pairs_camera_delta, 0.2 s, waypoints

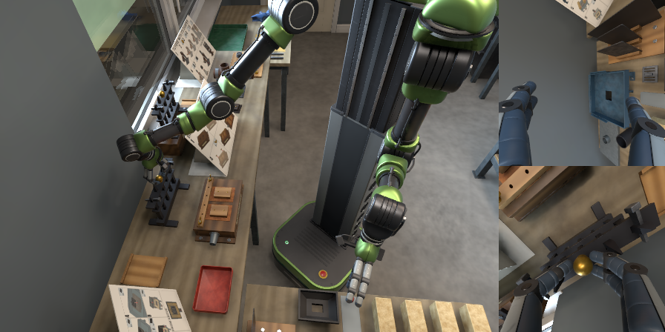R -369 47 1316, 2 68 73, -58 61 -54, 24, tips 0 -21 145, 12 20 146, -12 20 146. L 272 330 849, -34 94 -2, 23 11 97, 126, tips 0 75 145, 12 -74 147, -12 -74 147. Base. Camera 1214, -6 -64 -77

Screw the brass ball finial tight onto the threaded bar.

R: position x=+1 y=+0 z=+0 rotation rx=+0.6 ry=+5.7 rz=+6.7 grip=-1 thumb thumb_x=+0 thumb_y=+2 thumb_z=-1 index index_x=+0 index_y=-2 index_z=-1 middle middle_x=+0 middle_y=-3 middle_z=-1 | L: position x=+0 y=+0 z=+0 index index_x=+0 index_y=+0 index_z=+0 middle middle_x=+0 middle_y=+0 middle_z=+0 | base forward=+0 left=+0 turn_left=+0.0
